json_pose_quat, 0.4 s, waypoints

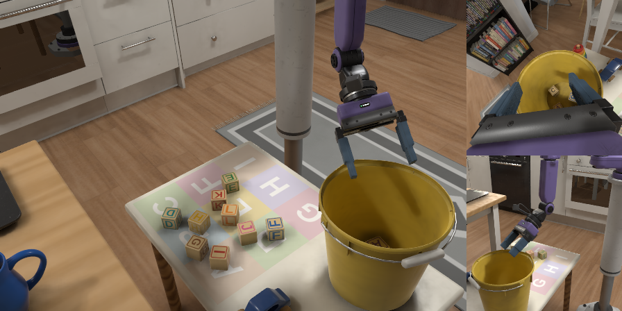R 587 174 288, 76 28 -59, 18 -96 -22, 94. Camera 1220 34 797, -78 -16 -61, -14 99 -8
{"arm": {"position": [0.587, 0.174, 0.288], "rotation": [0.141, -0.891, -0.032, -0.430], "gripper": 0.094}}

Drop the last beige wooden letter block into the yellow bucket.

{"arm": {"position": [0.564, 0.164, 0.327], "rotation": [0.142, -0.889, -0.031, -0.434]}}
